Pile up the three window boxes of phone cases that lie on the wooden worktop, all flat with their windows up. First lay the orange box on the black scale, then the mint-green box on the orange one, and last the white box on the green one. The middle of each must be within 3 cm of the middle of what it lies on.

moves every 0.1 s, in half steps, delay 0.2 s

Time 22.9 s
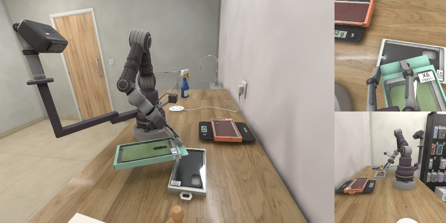C520 R507565364560580506522492403040e483488379

R575498603502452500500
R575500603500450500500
R573500603500450500500
R573500603500448500500
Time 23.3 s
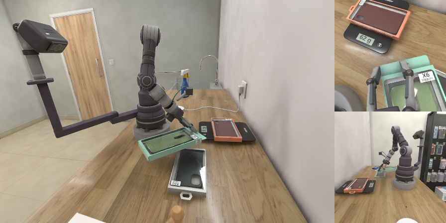C520 R521565381555580523547492412040e491485384

R573498601500448500500
R576500597500448500500
R574500593500450498500
R571502588502450498500
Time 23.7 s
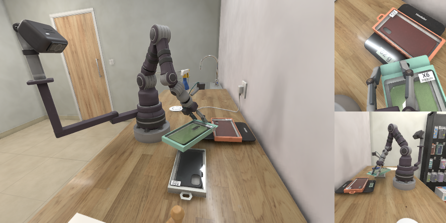C520 R533565398546580538571492430040e498484390

R565504584502454498500
R560506575500456500500
R554508566500462500500
R549508557500466498500
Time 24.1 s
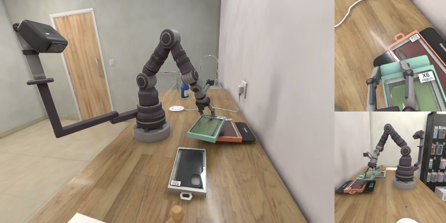C520 R545565414533580550589492454040e507488394

R544512546500470498500
R537516537500476498500
R525522526500484500500
R514526516500490500500
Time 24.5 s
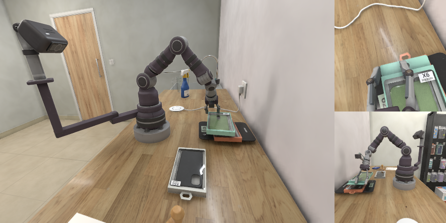C520 R553567424521580556596492474040e514493396

R507524507
R502518502
hold
R500504498500500500510
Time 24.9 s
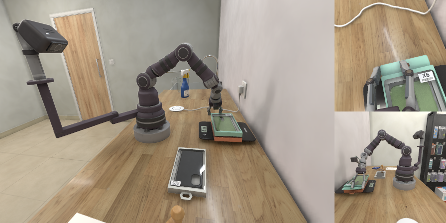C520 R556571427517580558598492482040e518499397

R500502498500500500508
hold
R500500500
hold
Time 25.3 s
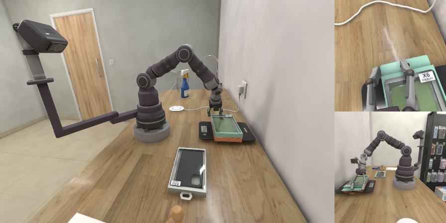C520 R556572427517580558598492483045e518500397

hold
hold
hold
R500492500
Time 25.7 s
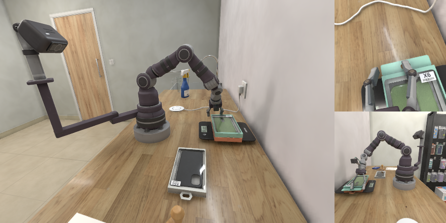C520 R556572427517580558598492483048e518499397

R500482498
R499470492495498493500
R496464483486492484500
R494466467474484472500
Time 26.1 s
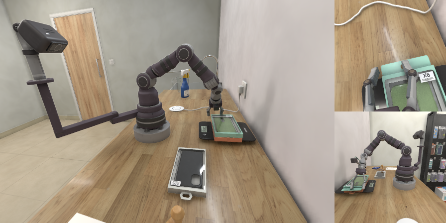C520 R556571427517580558598492483048e518499397

R493474451461474460497
R489482434448466453500
R484486423437458447497
R481490417428452450500
